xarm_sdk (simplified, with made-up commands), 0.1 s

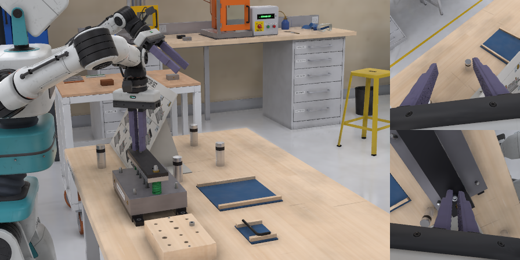R 387 -119 146, 0 0 -100, -88 47 0, 11. L 556 192 322, 67 -37 -64, -48 -88 0, 72. Base. Camera 307 -1744 636, 14 95 -27, 99 -16 -3
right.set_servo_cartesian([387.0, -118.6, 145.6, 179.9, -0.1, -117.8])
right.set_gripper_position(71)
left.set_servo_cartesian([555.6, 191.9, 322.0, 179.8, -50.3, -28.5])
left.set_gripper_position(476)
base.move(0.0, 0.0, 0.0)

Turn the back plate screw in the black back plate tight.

right.set_servo_cartesian([385.2, -117.3, 145.6, 179.9, -0.1, -143.8])
right.set_gripper_position(0)
left.set_servo_cartesian([555.6, 192.2, 321.7, 179.8, -50.3, -28.5])
